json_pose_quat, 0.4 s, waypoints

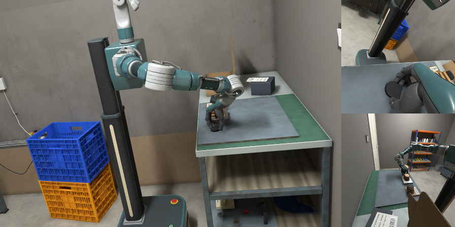R 435 -241 875, 0 0 -100, -70 71 0, 36, tips 15 22 124, 24 72 125, 6 73 125, -10 41 59, -21 40 53. Camera 442 -1578 1458, -14 93 -35, 98 9 -15
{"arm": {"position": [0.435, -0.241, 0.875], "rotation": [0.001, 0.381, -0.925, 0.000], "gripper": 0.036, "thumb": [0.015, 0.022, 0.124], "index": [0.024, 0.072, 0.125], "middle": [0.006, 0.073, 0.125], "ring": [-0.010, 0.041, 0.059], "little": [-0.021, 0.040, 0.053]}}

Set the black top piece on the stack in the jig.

{"arm": {"position": [0.435, -0.240, 0.883], "rotation": [-0.006, 0.365, -0.931, 0.005], "gripper": 0.020, "thumb": [0.015, 0.029, 0.123], "index": [0.023, 0.068, 0.125], "middle": [0.006, 0.069, 0.124], "ring": [-0.010, 0.041, 0.058], "little": [-0.021, 0.041, 0.052]}}
